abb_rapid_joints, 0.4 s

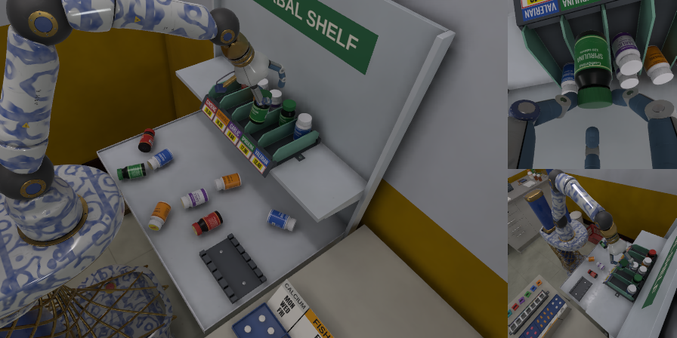R joints -6 20 -16 90 12 38 -62, 655 -69 1143, 53 -5 -84, 59 74 33, 47, tips 0 -26 146, 27 16 148, -33 19 147. Torso joints 568. Base. Camera 142 -658 1728, 42 50 -76, 81 -59 5
MoveAbsJ [-5.7,20.4,-16.3,90.4,11.5,37.8,-62.3], vmax, fine, tool0;
g_MoveTo 47.5;
Set_thumb [0.0,-25.9,146.3];
Set_index [27.4,16.1,148.0];
Set_middle [-32.6,18.8,147.1];
Set_torso [568.5];
Set_base [0.0,0.0,0.0];

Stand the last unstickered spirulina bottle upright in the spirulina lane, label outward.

MoveAbsJ [-3.1,23.5,-14.4,87.9,14.1,36.7,-66.2], vmax, fine, tool0;
g_MoveTo 32.3;
Set_thumb [0.0,-21.2,144.7];
Set_index [22.7,10.2,146.2];
Set_middle [-32.5,18.8,147.1];
Set_base [0.1,0.0,0.0];
